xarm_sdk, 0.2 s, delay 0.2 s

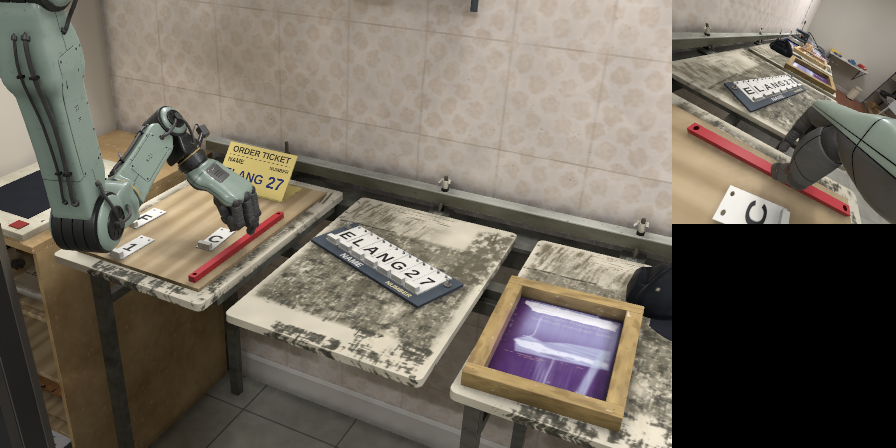R 329 330 64, 15 12 -98, 79 -61 5, 11, tips 20 35 148, 21 78 150, 8 53 90, -13 48 80. Base. Camera 294 -1087 800, 15 87 -46, 99 -16 1
arm.set_servo_cartesian([329.0, 329.6, 63.7, 177.4, -10.4, 53.0])
arm.set_gripper_position(78)
arm.move_thumb(19.7, 35.3, 148.3)
arm.move_index(20.9, 77.6, 150.0)
arm.move_middle(7.8, 52.5, 89.7)
arm.move_ring(-13.3, 48.5, 80.0)
base.move(0.0, 0.0, 0.0)

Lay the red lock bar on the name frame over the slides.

arm.set_servo_cartesian([323.4, 334.3, 58.6, 178.1, -9.8, 52.2])
arm.move_thumb(19.8, 35.1, 148.4)
arm.move_index(20.7, 77.0, 149.9)
arm.move_middle(7.5, 52.1, 89.1)
arm.move_ring(-13.3, 48.5, 80.1)
base.move(-0.3, 0.0, 0.0)
